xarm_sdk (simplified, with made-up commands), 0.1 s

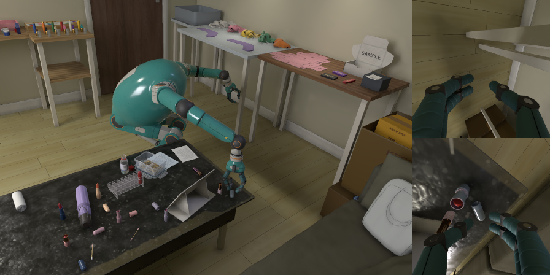R 594 -654 458, 2 -25 -97, 98 -19 7, 27, tips 0 -23 146, 12 22 146, -12 22 147. L 560 414 461, 46 19 -87, 67 56 48, 27, tips 0 23 145, 12 -21 146, -12 -21 146. Base. Camera 549 -1840 1438, -8 85 -51, 99 13 6
right.set_servo_cartesian([594.2, -653.5, 458.5, 175.7, 13.8, 77.9])
right.set_gripper_position(183)
right.move_thumb(0.0, -22.6, 145.7)
right.move_index(11.5, 21.7, 146.2)
right.move_middle(-11.5, 21.6, 146.5)
left.set_servo_cartesian([560.4, 414.4, 460.9, 150.9, 7.7, 125.5])
left.set_gripper_position(184)
left.move_thumb(0.0, 22.9, 145.5)
left.move_index(11.5, -21.4, 146.1)
left.move_middle(-11.5, -21.4, 146.1)
base.move(0.0, 0.0, 0.0)

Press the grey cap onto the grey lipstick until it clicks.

right.set_servo_cartesian([593.4, -653.1, 458.7, 175.6, 13.7, 77.7])
right.set_gripper_position(187)
right.move_thumb(0.0, -23.1, 145.6)
right.move_index(11.5, 21.8, 146.2)
right.move_middle(-11.5, 22.2, 146.5)
left.set_gripper_position(188)
left.move_thumb(0.0, 23.6, 144.9)
left.move_index(11.5, -21.7, 146.2)
left.move_middle(-11.5, -21.7, 146.2)
